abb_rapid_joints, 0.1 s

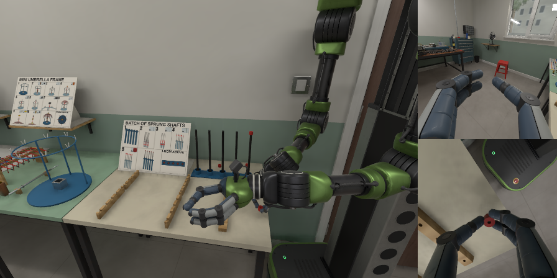R joints -51 -1 86 -40 -87 -86, 367 19 773, 0 -1 -100, -77 64 0, 8, tips 0 -13 145, 12 11 146, -12 14 147. L joints 12 -12 109 66 -25 26, 604 332 1045, 87 49 -8, 49 -87 -3, 16, tips 0 17 146, 12 -16 147, -12 -16 146. Torso joints 699. Base. Camera 562 679 1364, 1 -92 -40, -100 -1 -2
T_ROB_R: MoveAbsJ [-50.9,-1.1,85.9,-40.2,-86.7,-86.3], vmax, fine, tool0;
T_ROB_R: g_MoveTo 8.2;
T_ROB_R: Set_thumb [0.0,-12.8,144.5];
T_ROB_R: Set_index [11.5,10.8,146.1];
T_ROB_R: Set_middle [-11.5,14.3,146.6];
T_ROB_L: MoveAbsJ [12.2,-12.4,108.6,65.7,-25.3,26.4], vmax, fine, tool0;
T_ROB_L: g_MoveTo 16.1;
T_ROB_L: Set_thumb [0.0,17.1,145.7];
T_ROB_L: Set_index [11.5,-16.0,146.9];
T_ROB_L: Set_middle [-11.5,-16.1,146.4];
Set_torso [698.7];
Set_base [0.0,0.0,0.0];

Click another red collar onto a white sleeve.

T_ROB_R: MoveAbsJ [-46.7,-4.1,98.2,-40.0,-91.8,-96.2], vmax, fine, tool0;
T_ROB_R: g_MoveTo 0.0;
T_ROB_R: Set_thumb [0.0,-0.8,139.8];
T_ROB_R: Set_index [11.5,1.7,142.8];
T_ROB_R: Set_middle [-11.5,3.3,142.6];
T_ROB_L: g_MoveTo 16.3;
T_ROB_L: Set_thumb [0.0,17.2,145.6];
T_ROB_L: Set_index [11.5,-16.1,146.9];
T_ROB_L: Set_middle [-11.5,-15.4,146.1];
Set_base [0.0,-0.2,0.0];
